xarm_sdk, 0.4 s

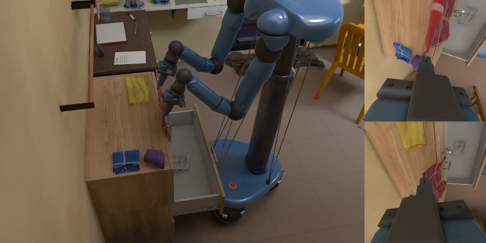R 503 -82 998, 38 0 -93, -93 -1 -38, 1. L 504 135 988, 39 0 -92, -92 -1 -39, 2. Base. Camera 643 1333 2124, -13 -70 -71, -98 17 1
right.set_servo_cartesian([502.7, -82.4, 998.1, -157.9, -0.3, -89.7])
right.set_gripper_position(8)
left.set_servo_cartesian([503.8, 134.7, 988.2, -157.3, -0.2, -89.7])
left.set_gripper_position(16)
base.move(0.0, 0.0, 0.0)

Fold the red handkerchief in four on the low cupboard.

right.set_servo_cartesian([536.5, -82.8, 973.9, -161.8, -0.2, -89.6])
right.set_gripper_position(9)
left.set_servo_cartesian([537.5, 134.6, 963.8, -161.2, 0.0, -89.7])
left.set_gripper_position(3)
base.move(0.1, -0.1, 0.0)
